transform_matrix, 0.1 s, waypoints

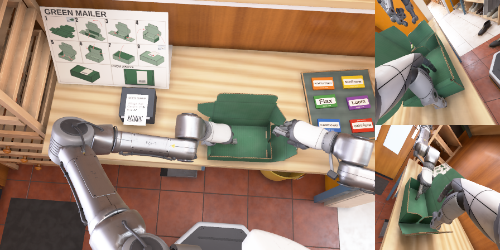R 490 -132 136, 21 32 -92, 36 85 38, 18, tips 16 27 122, 17 75 123, 7 47 80, -11 44 72. L 493 65 17, 7 2 -100, -15 99 1, 58, tips 11 -1 134, 16 -104 134, 7 -47 78, -11 -43 70. Base. Camera 128 144 1246, 33 3 -94, 7 -100 -1
right matrix: -0.909 0.358 0.212 0.490 0.411 0.853 0.320 -0.132 -0.066 0.379 -0.923 0.136; gripper: 0.018; thumb: 0.016 0.027 0.122; index: 0.017 0.075 0.123; middle: 0.007 0.047 0.080; ring: -0.011 0.044 0.072
left matrix: -0.986 -0.153 0.070 0.493 -0.152 0.988 0.019 0.065 -0.072 0.009 -0.997 0.017; gripper: 0.058; thumb: 0.011 -0.001 0.134; index: 0.016 -0.104 0.134; middle: 0.007 -0.047 0.078; ring: -0.011 -0.043 0.070
base: 0.000 0.000 0.000

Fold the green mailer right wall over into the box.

right matrix: -0.788 0.517 0.334 0.499 0.607 0.745 0.278 -0.126 -0.105 0.422 -0.900 0.131; gripper: 0.017; ring: -0.012 0.044 0.071
left matrix: -0.985 -0.161 0.063 0.493 -0.157 0.986 0.061 0.068 -0.071 0.050 -0.996 0.008; gripper: 0.055; index: 0.016 -0.100 0.135; ring: -0.011 -0.043 0.069
